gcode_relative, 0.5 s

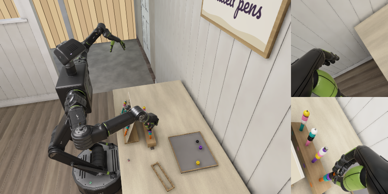R 454 -334 154, 0 -1 -100, 80 60 -1, 5, tips 16 37 125, 25 56 126, 5 56 126, -10 42 56, -22 42 51. L 338 431 348, 0 0 -100, -99 -10 0, 96, tips 15 12 123, 21 -106 124, 4 -106 125, -13 -107 122, -28 -104 102. Base. Camera 311 -1145 1035, 12 78 -62, 98 -19 -5

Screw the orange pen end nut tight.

T1 G91 G1 X1.3 Y-0.7 Z-0.4 A0.0 B0.4 C45.3 S22.5
T1 M100 (thumb) -0.4 -7.9 -0.3
T1 M100 (index) -1.5 8.8 0.7
T1 M100 (middle) 0.2 9.0 0.0
T1 M100 (ring) 0.1 -2.1 7.7
T1 M100 (little) 0.6 -2.3 6.4
